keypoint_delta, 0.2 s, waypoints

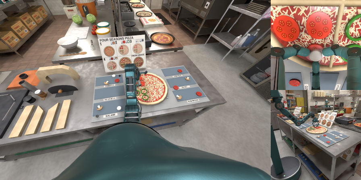R -6 616 497, 0 100 0, -32 0 -95, 33, tips 0 -25 136, 22 13 137, -21 12 137. Base. Head -10 55. Camera 650, 0 82 57, 100 0 0

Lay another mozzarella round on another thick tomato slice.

R498487501501500504499500496t500498500i502501500m498501500 B500500500 E500500
